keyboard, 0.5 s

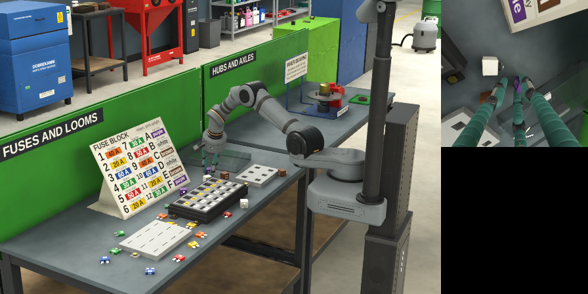R -47 1030 2487, -12 94 31, -97 -17 15, 33. Base. Camera 1875, 0 35 94, 100 0 0

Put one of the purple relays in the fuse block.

> a19 r75 s69 k18 e9 j9 x33
